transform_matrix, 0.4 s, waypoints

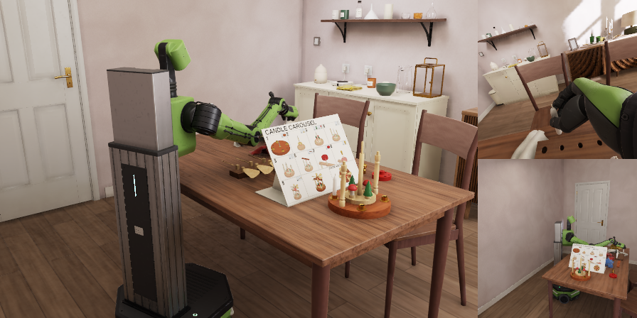R 836 -104 143, 52 54 -66, 76 -65 7, 7, tips 15 34 124, 24 57 126, 7 56 125, -10 43 56. Base. Camera -1302 -1259 672, 79 54 -30, 56 -83 -2
matrix: 0.393 0.758 0.520 0.836 0.540 -0.648 0.537 -0.104 0.744 0.070 -0.664 0.143; gripper: 0.007; thumb: 0.015 0.034 0.124; index: 0.024 0.057 0.126; middle: 0.007 0.056 0.125; ring: -0.010 0.043 0.056
base: 0.000 0.000 0.000

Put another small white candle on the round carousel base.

matrix: 0.415 0.751 0.515 0.832 0.541 -0.658 0.524 -0.115 0.732 0.061 -0.679 0.164; gripper: 0.000; thumb: 0.016 0.045 0.121; index: 0.023 0.051 0.124; middle: 0.006 0.051 0.123; ring: -0.010 0.042 0.057
